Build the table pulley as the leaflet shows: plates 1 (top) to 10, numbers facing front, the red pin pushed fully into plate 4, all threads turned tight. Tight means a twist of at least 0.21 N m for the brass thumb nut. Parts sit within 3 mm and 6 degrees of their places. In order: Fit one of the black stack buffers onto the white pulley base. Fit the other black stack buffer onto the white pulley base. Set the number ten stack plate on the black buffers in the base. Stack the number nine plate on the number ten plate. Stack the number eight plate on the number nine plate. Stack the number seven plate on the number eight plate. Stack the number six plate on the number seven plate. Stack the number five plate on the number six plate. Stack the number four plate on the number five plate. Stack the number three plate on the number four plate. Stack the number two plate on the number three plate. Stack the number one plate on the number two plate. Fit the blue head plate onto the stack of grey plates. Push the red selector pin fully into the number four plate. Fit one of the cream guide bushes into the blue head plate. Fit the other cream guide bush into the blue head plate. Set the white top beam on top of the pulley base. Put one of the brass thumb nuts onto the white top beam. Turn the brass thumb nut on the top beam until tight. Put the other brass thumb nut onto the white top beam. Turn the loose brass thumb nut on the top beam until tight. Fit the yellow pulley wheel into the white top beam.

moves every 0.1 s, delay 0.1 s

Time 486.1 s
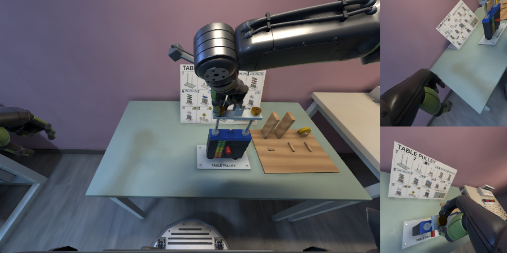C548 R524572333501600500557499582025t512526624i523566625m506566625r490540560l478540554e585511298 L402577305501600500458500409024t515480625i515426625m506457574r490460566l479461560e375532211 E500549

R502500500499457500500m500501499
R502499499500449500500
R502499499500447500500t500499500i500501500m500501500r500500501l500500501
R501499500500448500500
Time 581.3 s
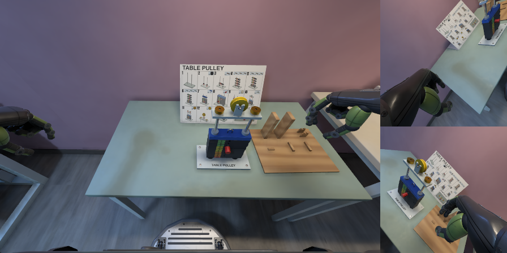C548 R591572309498600501467499594031t515524624i524570625m506570626r490540566l478540559e635557227 L401576305500600500458501409024t515480625i515426625m506457574r490460566l479461560e374532211 E500549

R534514485500491498500
R521509491500494498500
R510503497
R503501501499499499500
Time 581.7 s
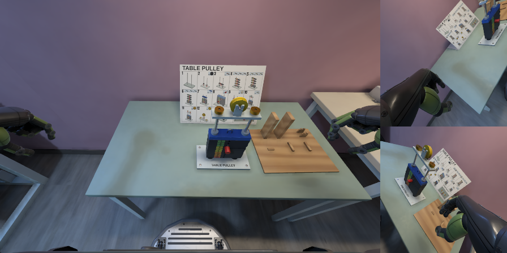C548 R602576304500600501458499591031t515524624i524570625m506570626r490540566l478540559e632562219 L401576305500600500458500409024t515480625i515426625m506457574r490460566l479461560e374532212 E500549

hold
hold
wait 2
R499499501
hold
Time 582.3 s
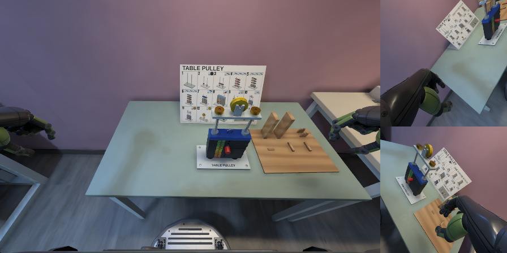C548 R602576304500600500458500591031t515524624i524570625m506570626r490540566l478540559e633562219 L401576305500600500458500409024t515480625i515426625m506457574r490460566l479461560e374532211 E500549

hold
hold
hold
hold
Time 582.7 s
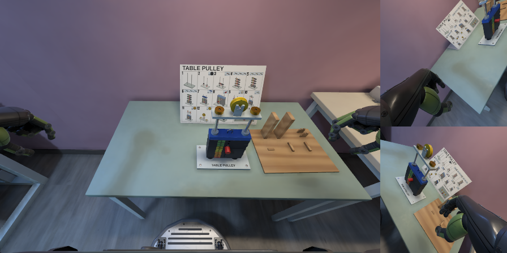C548 R602576304500600500458500591031t515524624i524570625m506570626r490540566l478540559e633562219 L401576305500600500458500409024t515480625i515426625m506457574r490460566l479461560e374532211 E500549

hold
hold
hold
hold
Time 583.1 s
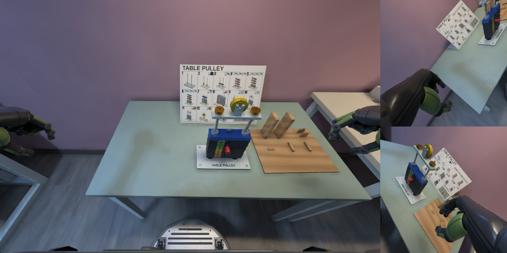C548 R602576304500600500458500591031t515524624i524570625m506570626r490540566l478540559e633562219 L401576305500600500458500409024t515480625i515426625m506457574r490460566l479461560e374532211 E500549

done
